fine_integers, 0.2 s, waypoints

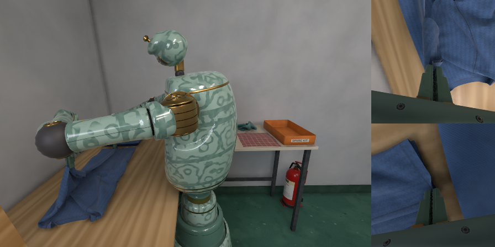R 575 -430 832, 18 -2 -98, -13 -99 0, 2. L 555 61 973, 20 -7 -98, -88 42 -21, 4. Base. Camera 34 728 1357, 2 -95 -31, -100 -1 -4
57533,-42961,83198,31113,-2078,2877,190,55532,6053,97316,-16073,25360,-2540,353,0,0,0

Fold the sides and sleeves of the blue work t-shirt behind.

57804,-42971,82734,31112,-2063,2874,1690,55531,6051,97323,-16074,25361,-2533,500,-6,7,4
